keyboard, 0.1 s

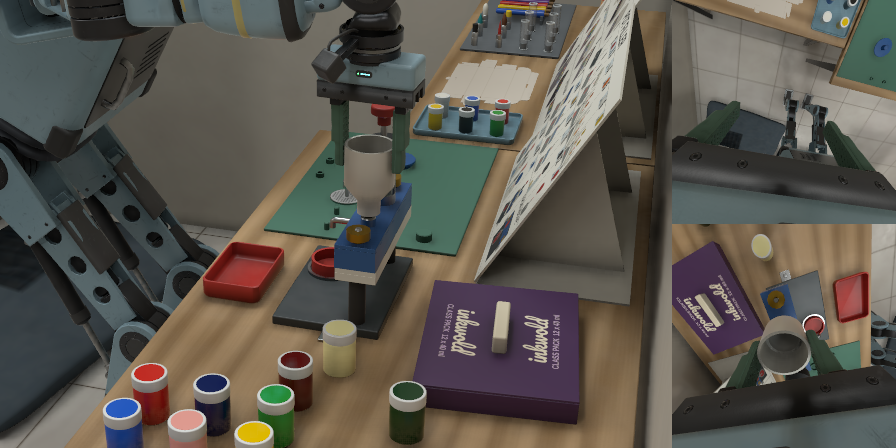R 41 499 1170, 1 100 0, -94 0 35, 57. L 19 346 1951, 0 100 0, -26 0 -96, 110. Camera 703, 0 45 89, 100 -1 0

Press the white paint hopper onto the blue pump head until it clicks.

R> f2 x10
